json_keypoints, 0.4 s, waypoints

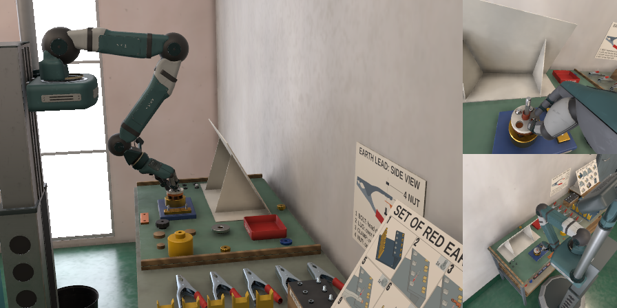R 376 27 95, 30 41 -86, 82 -58 0, 6, tips 16 33 124, 16 63 125, 7 44 65. Base. Camera 236 -1801 685, 18 95 -25, 98 -19 -1
{"arm": {"points": [340.1, -22.3, 198.4, 365.3, 34.8, 95.1, 386.4, 20.0, 95.2], "thumb": [16.4, 32.8, 124.1], "index": [15.7, 62.9, 125.4], "middle": [6.7, 44.2, 64.7]}, "base": [0.0, 0.0, 0.000]}

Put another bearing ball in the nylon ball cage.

{"arm": {"points": [340.4, -22.1, 197.5, 363.5, 36.4, 94.1, 388.6, 18.6, 94.3], "thumb": [15.3, 30.0, 124.0], "index": [14.9, 65.6, 125.5], "middle": [6.6, 44.2, 65.0]}}
